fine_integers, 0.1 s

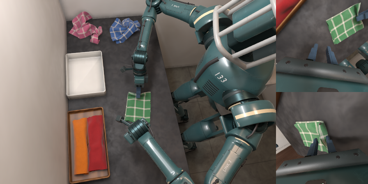R 377 -77 27, 8 54 -84, -14 -83 -54, 27. L 425 142 106, -5 -21 -98, -81 -56 16, 29. Camera 511 372 1063, -12 -40 -91, -99 15 6
37749,-7665,2747,-25611,2170,-496,2733,42543,14203,10631,26025,-13413,777,2909

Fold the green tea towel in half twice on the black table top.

37789,-7458,2610,-26670,2244,-472,2731,42547,14220,10625,26022,-13412,779,2909
